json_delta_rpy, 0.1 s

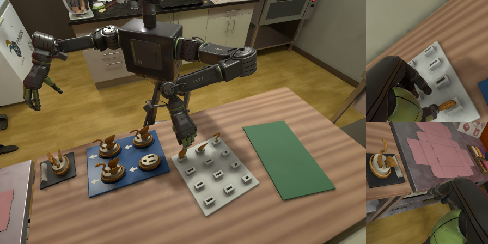R 493 -267 197, 1 0 -100, 100 -8 1, 96, tips 15 -12 123, 21 106 124, 4 106 125, -13 107 122, -28 104 102. L 475 313 104, 8 8 -99, -67 -73 -11, 8, tips 15 -30 124, 15 -64 125, 7 -43 74, -10 -41 66, -21 -39 59. Base. Camera 912 444 728, -65 -19 -73, -30 95 2

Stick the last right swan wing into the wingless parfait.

{"right": {"position": {"x": 0.1, "y": -0.3, "z": -0.1}}, "left": {"position": {"x": 0.0, "y": 0.4, "z": -3.9}}}
